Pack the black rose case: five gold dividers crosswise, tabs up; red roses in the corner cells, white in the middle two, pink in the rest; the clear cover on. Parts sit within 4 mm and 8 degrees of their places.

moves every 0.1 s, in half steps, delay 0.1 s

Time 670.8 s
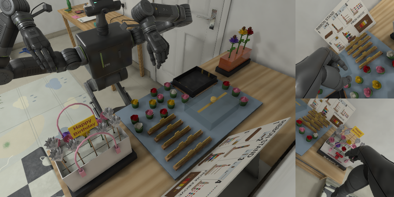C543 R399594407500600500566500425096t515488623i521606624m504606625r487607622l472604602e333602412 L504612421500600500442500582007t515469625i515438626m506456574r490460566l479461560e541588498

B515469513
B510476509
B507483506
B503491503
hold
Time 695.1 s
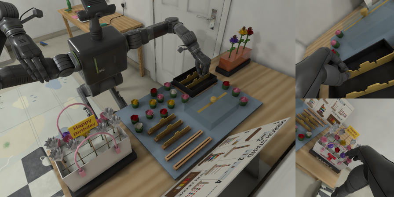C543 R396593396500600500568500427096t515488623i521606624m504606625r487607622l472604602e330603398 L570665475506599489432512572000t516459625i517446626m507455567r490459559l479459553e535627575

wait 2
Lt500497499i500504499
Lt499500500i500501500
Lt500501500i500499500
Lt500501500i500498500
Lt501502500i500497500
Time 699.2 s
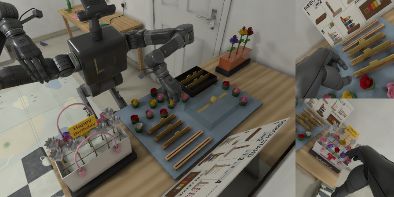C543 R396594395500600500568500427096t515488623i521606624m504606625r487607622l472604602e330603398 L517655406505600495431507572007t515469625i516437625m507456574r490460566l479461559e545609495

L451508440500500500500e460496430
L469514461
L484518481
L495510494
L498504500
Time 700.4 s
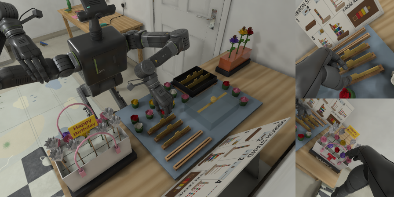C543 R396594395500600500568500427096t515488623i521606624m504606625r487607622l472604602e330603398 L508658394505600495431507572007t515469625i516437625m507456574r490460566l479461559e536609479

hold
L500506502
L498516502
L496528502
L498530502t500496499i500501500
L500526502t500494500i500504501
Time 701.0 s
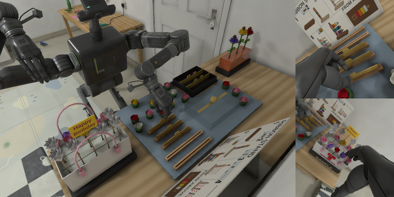C543 R396594395500600500568500427096t515488623i521606624m504606625r487607622l472604602e330603398 L508662394505600495431507572007t515469625i516437625m507456574r490460566l479461559e536612478

L500516502
L500508502t499496500i500505500
Lt500495500i501507500
Lt500495500i501507500
Lt500495500i501506499
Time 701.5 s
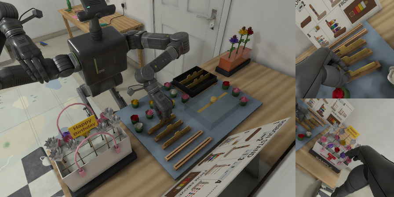C543 R396594395500600500568500427096t515488623i521606624m504606625r487607622l472604602e330603398 L508666394505600495431507572000t515462625i516443626m507456574r490460566l479461559e536613478

Lt500496499i501506498
Lt500493497i501508497m500500497r500500497l500500498
hold
Li501508498m500500497r500500497l500500497
Lt501493498m500500497r500500497
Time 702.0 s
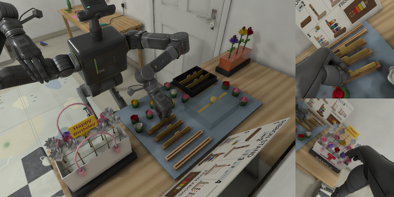C543 R396594395500600500568500427096t515488623i521606624m504606625r487607622l472604602e330603398 L508666394505600495431507572000t515460624i516447626m507456572r490460563l479461557e536613478

Lm500500497r500500497l501499498
hold
L500488502i501506498m500500497r500499498l500499498
L500472502
L502448504
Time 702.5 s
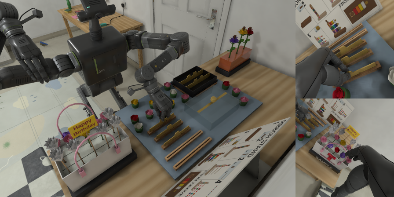C543 R396594395500600500568500427096t515488623i521606624m504606625r487607622l472604602e330603398 L508665394505600495431507572000t515461625i517448626m507456567r490459560l479460554e536613478

L505426510500502502500e501458516
L516420523498510502500
L530430545498522500500
L547456568500532500500
L556476581500538500500
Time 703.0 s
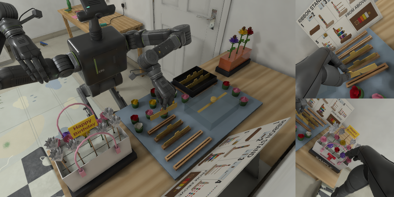C543 R396594395500600500568500427096t515488623i521606624m504606625r487607622l472604602e330603398 L513648401504600494441507580000t515461625i517449626m507456567r490459559l478460554e542606490

L561492585500542500500
L561498587500544500500e540524630
L561500587502544500500
L559498589500544500500
L559498587500542500500
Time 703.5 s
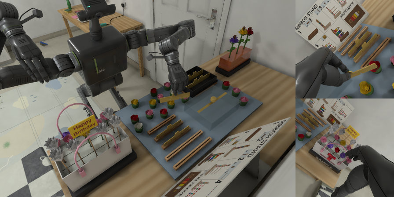C543 R396594396500600500568500427096t515488623i521606624m504606625r487607622l472604602e330603398 L528647422502600493473507596000t515461625i517449626m507456567r490459559l478460554e551613521

L561498587500542500500
L561498585502544500500
L561498587502544500500
L561498587500544500500
L561498585500544500500
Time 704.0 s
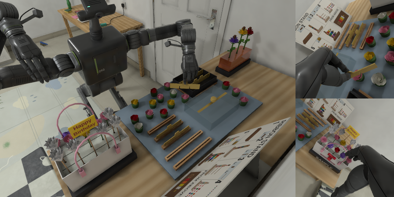C543 R396594396500600500568500427096t515488623i521606624m504606625r487607622l472604602e330603398 L541647441499600493505507600000t515461625i517449626m507456567r490459559l478460554e550619542

L561500585500544500500
L561498585500546500500
L559498587500544500500
L559498585502544500500
L559498585502544498500e497496510
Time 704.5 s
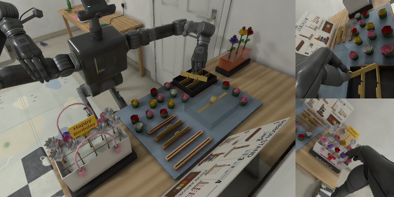C543 R396593396500600500568500427096t515488623i521606624m504606625r487607622l472604602e330603398 L558647464496600494544508589000t515461625i517449626m507456567r490459559l478460554e546623556

L559500583500544498500
L554502577500540500500
L547510566502534500500
L532516547502526498500
L520522528502516498500
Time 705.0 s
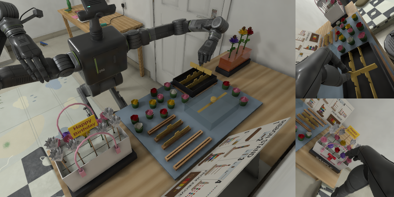C543 R396593396500600500568500427096t515488623i521606624m504606625r487607622l472604602e330603398 L570649482494600495569508572000t515461625i517449626m507456567r490459559l478460554e546623556

L509518513
L502508504
hold
hold
L498498500500502500500
hold
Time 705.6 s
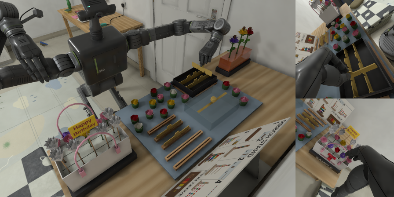C543 R396593396500600500568500427096t515488623i521606624m504606625r487607622l472604602e330603398 L572652483495600496572507570000t515461625i517449626m507456567r490459559l478460554e546624555

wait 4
L498498498
hold
hold
L498498500
hold
L498500500500498500500
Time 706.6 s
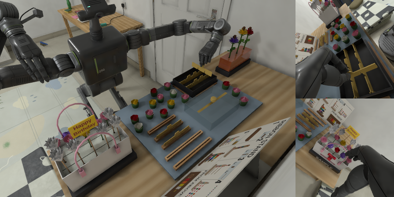C543 R396593396500600500568500427096t515488623i521606624m504606625r487607622l472604602e330603398 L572652483494600496572507569000t515461625i517449626m507456567r490459559l478460554e547624555

L500504502500496500500
L502510504502494498500
L502518504
L500524502
L498528500
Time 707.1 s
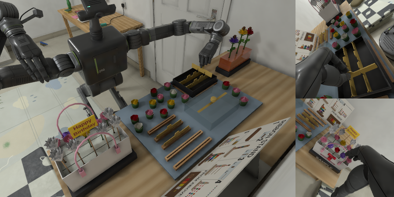C543 R396593396500600500568500427096t515488623i521606624m504606625r487607622l472604602e330603398 L572655484495600497570506571000t515461625i517449626m507456567r490459559l478460554e546624556

L498528500
L498530500
L500530500500498500500
L498528500
L498520500
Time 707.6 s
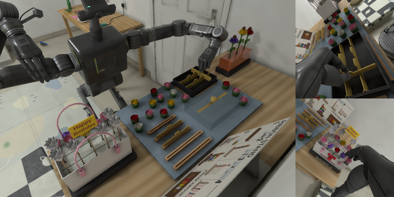C543 R396593396500600500568500427096t515488623i521606624m504606625r487607622l472604602e330603398 L572663483495600497569506572000t515461625i517449626m507456567r490459559l478460554e546626558

L498512500
hold
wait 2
Lt501495499i500502500
Lt500501500i500499500
hold
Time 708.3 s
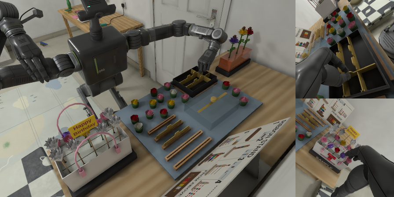C543 R396593396500600500568500427096t515488623i521606624m504606625r487607622l472604602e330603398 L572665483495600497569506572000t515461625i516447626m507456567r490459559l478460554e545626558

Lt500502500i500499500
Lt500502500
Lt500503500i499498501
Lt500507500i499492500m500500503r500500502l500500502
Li499492499m500500505r500500503
